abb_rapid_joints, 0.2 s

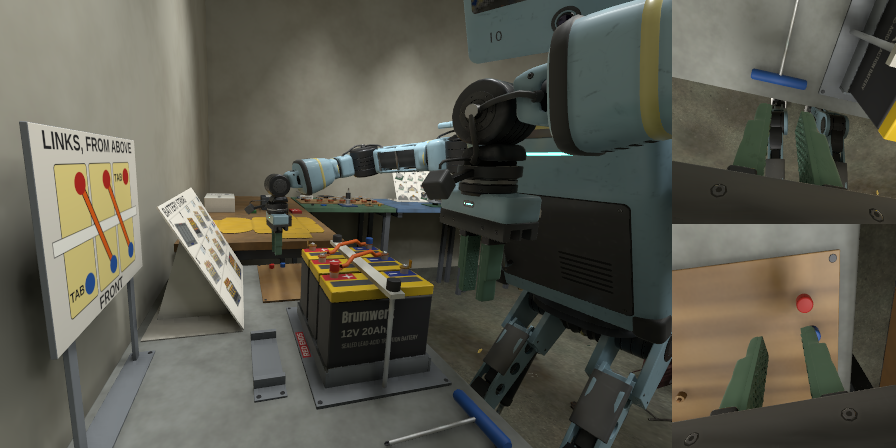R joints 105 74 -94 73 91 -74 2, 477 -599 70, -1 0 -100, -5 -100 0, 29. L joints 131 32 -101 117 101 -82 73, 416 105 209, -5 0 -100, -16 -99 1, 22. Torso joints 391. Base. Camera 751 364 352, -44 -88 -19, -90 44 5
T_ROB_R: MoveAbsJ [104.9,73.8,-93.7,72.9,91.1,-74.0,2.2], vmax, fine, tool0;
T_ROB_R: g_MoveTo 29.0;
T_ROB_L: MoveAbsJ [131.0,32.3,-100.8,116.5,100.9,-81.9,73.0], vmax, fine, tool0;
T_ROB_L: g_MoveTo 21.8;
Set_torso [390.5];
Set_base [0.0,0.0,0.0];

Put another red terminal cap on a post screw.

T_ROB_R: MoveAbsJ [103.1,71.2,-93.2,65.6,92.4,-72.4,-2.6], vmax, fine, tool0;
T_ROB_L: MoveAbsJ [131.0,32.3,-100.9,116.6,100.9,-81.9,73.0], vmax, fine, tool0;
Set_base [0.1,0.0,0.0];
